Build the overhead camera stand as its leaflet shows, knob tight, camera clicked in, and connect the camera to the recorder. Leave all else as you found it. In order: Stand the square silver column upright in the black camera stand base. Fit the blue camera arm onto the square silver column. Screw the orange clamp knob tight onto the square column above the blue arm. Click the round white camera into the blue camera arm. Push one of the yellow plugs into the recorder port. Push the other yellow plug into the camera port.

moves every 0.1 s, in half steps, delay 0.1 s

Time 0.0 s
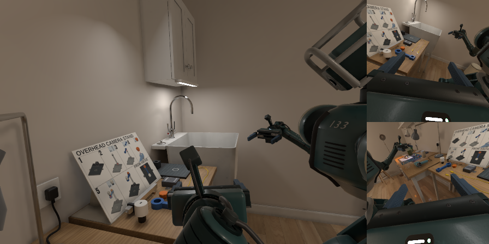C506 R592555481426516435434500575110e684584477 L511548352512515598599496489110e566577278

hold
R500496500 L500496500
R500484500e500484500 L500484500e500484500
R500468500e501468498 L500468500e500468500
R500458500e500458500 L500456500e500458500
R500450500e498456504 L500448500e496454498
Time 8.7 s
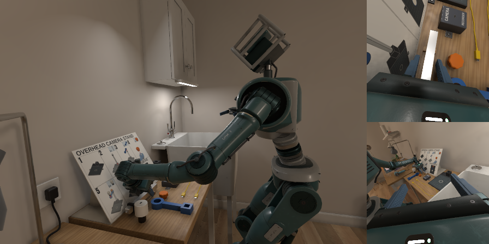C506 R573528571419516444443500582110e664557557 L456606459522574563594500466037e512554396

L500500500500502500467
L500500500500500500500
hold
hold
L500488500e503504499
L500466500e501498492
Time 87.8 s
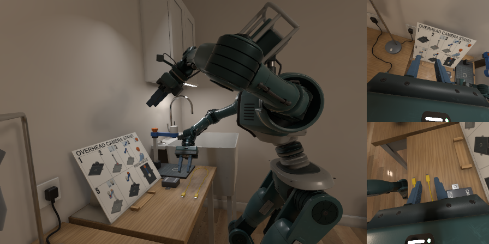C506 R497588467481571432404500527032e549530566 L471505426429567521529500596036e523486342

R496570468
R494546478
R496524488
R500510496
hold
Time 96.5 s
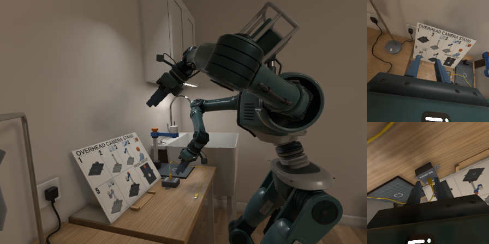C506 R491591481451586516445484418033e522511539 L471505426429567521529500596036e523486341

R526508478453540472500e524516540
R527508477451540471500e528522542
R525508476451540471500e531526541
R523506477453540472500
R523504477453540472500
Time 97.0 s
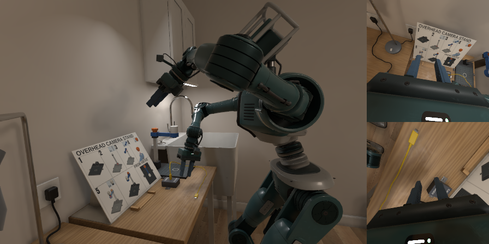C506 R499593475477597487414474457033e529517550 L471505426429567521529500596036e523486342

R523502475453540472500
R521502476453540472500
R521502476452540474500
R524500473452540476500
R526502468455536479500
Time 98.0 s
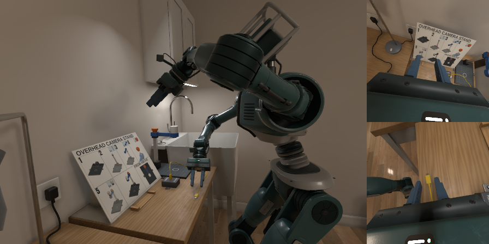C506 R511600457482572433403500526033e549539562 L471505426429567521529500596036e523486341

R498508495
R500502500
hold
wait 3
R499510493e494502493
R496520488e490508487
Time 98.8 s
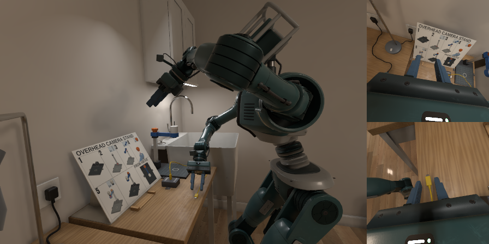C506 R511602456482572433403500526033e548541560 L471505426429567521529500596036e523486342

R497522486
R496520488498500499500
R497512492
hold
hold
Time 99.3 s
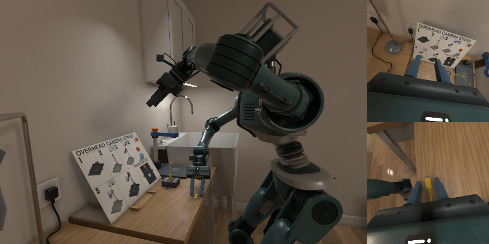C506 R510607453482571432403500526033e546544556 L471505426429567521529500596036e523486342

hold
R500500500
hold
hold
R500500500500500500467
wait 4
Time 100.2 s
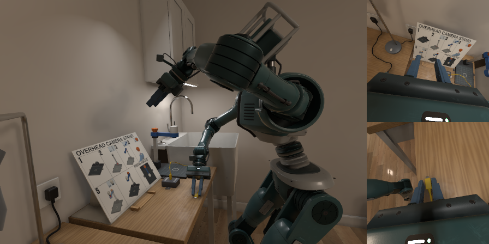C506 R510607453482571432403500526015e546544556 L471505426429567521529500596036e523486342

hold
R500486500
R499464502502500501500
R496440514507492503500
R494420534519482506500
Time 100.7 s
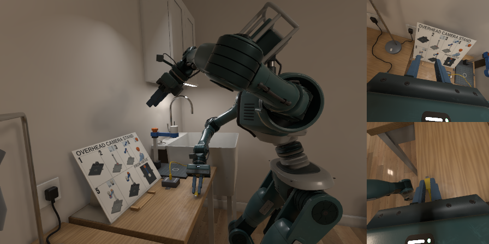C506 R510605453482571432403500526014e546543557 L471505426429567521529500596036e523486342

R490410556531472509500
R485408572541464511500e474396520
R483408582547460513500
R483408586549458512500
R481408587549458512500
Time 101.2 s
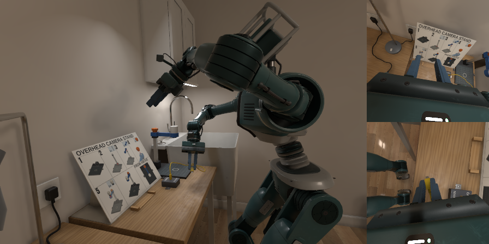C506 R507580469489588453401486497014e541519563 L471505426429567521529500596036e523486342

R478406588548458514500
R476406590548458514500
R476406588549460512500
R476404590548458514500e513428501
R473406591550458516500e518436503
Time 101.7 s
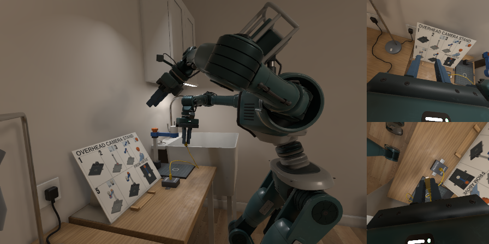C506 R501554493488599493413486453014e542499564 L471505426429567521529500596036e523486342

R470414594547458522500
R465426594544454529500
R464442591540454534500
R466458588534456538500
R468470576525458539500
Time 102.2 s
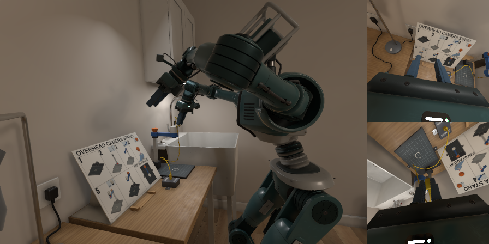C506 R492532518461589523442496418014e552489570 L471505426429567521529500596036e523486341

R473476565520464534500
R481494546515474526500
R487516527510482517500
R492522514505490509500
R498514506
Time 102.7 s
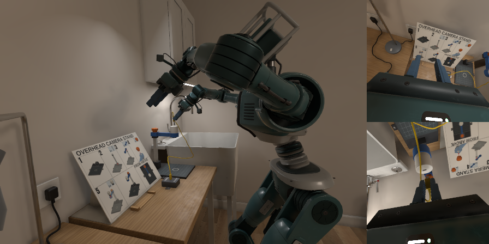C506 R486529533432570521470499405014e571497580 L471505426429567521529500596036e523486341

hold
hold
hold
hold
R500500500
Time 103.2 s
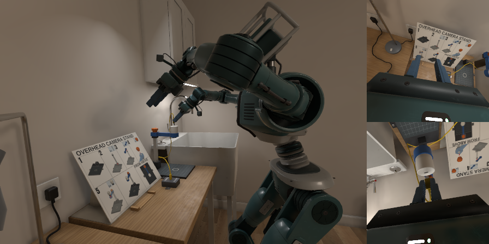C506 R486531534431570520471499404014e572498580 L471505426429567521529500596036e523486342

hold
hold
hold
hold
hold
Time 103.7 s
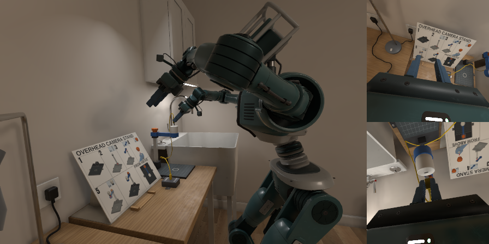C506 R486531534431570520471499404014e572498580 L471505426429567521529500596036e523486342

hold
hold
hold
hold
hold
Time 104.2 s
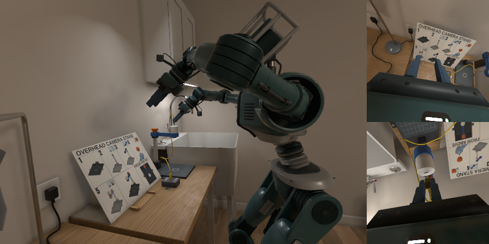C506 R486531534431570520471499404014e572498580 L471505426429567521529500596036e523486342

hold
R500508500502500501500
R500516500504502502500
R500518500
R498514499
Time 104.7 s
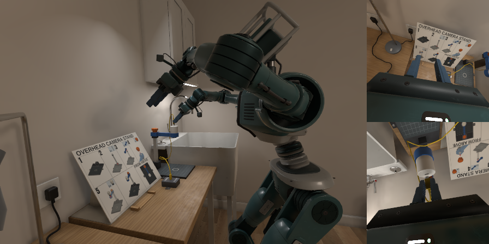C506 R486532534431569521471500404014e571498580 L471505426429567521529500596036e523486342

R497514501
R495518502499500497500
R494524504498500495500
R494526504499500493500
R494526504
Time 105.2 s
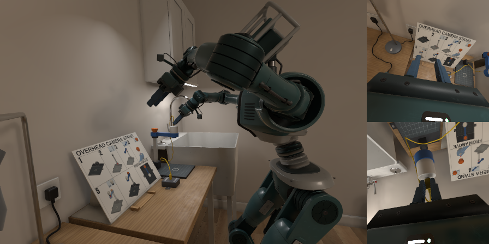C506 R486535534431569521471500404014e571499580 L472504425429567521529500596036e523486342

R494520504
R497510503501500498500
R500502504500500500500
R501498503499500502500
hold
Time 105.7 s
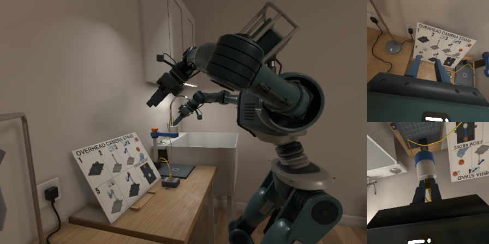C506 R486536534431569522471501404014e571499580 L471505426429567521529500596036e523486341

hold
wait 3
R500498500
hold
hold
R501498498500500500519
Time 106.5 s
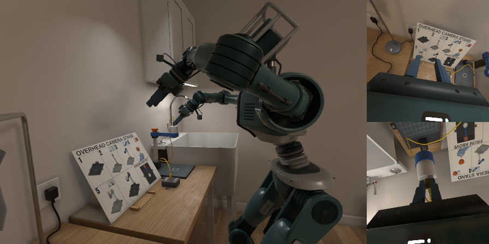C506 R486535534431569521471500404014e572500580 L471505426429567521529500596036e523486342

hold
hold
hold
hold
hold
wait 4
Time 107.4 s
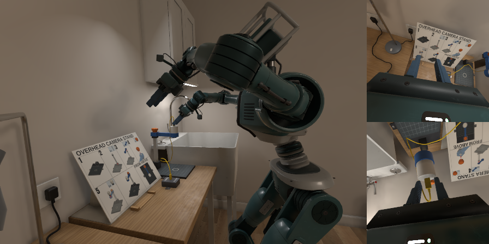C506 R486535534431569521471500404033e571499580 L471505426429567521529500596036e523486342

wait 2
R512486496
R526468494
R540452488e517478501
R547444485500500500527e517480501
R553444483e518486503
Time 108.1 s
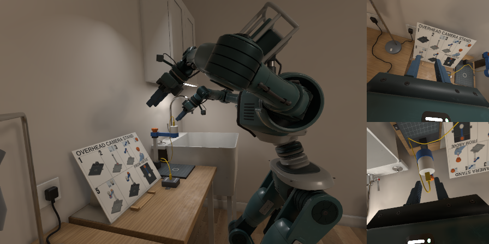C506 R491529532430569521471500404033e574497580 L471505426429567521529500596036e523486342

R550450484e514486502
R540460488e511486500
R527472492
R513486495
hold
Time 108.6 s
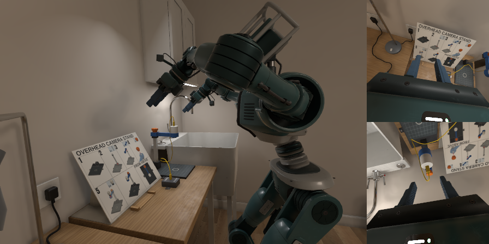C506 R503516529430568521471500404060e578494581 L471505426429567521529500596036e523486342

hold
hold
hold
hold
hold
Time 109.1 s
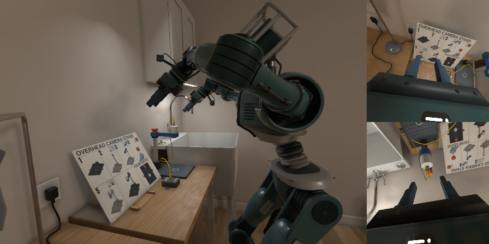C506 R503516528430569521471500404060e577493581 L471505426429567521529500596036e523486342

hold
hold
hold
hold
hold
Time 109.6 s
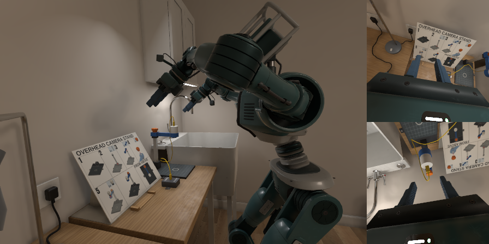C506 R503516528430569521471500404060e577493581 L471505426429567521529500596036e523486342

done
